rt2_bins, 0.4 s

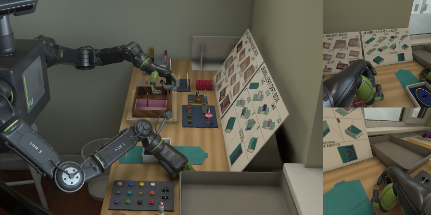R 619 -32 -3, 39 37 -85, 69 -72 0, 8, tips 18 30 107, 18 62 108, 6 44 66, -10 41 59, -21 40 53. L 520 249 153, 24 -54 -80, -97 -19 -16, 16, tips 17 -25 106, 17 -69 107, 6 -43 74, -10 -40 66, -21 -39 59. Base. Camera 656 -1288 900, -9 88 -46, 99 10 0

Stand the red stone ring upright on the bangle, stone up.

0 126 130 164 119 122 137 242 128 127 129 128 128 128 128 129 127 127 129 127 128 129 127 128 128 128 128 128 128 213 128 128 128 128 128 128 128 128 128 128 128 128 128 128 128 128 128 128
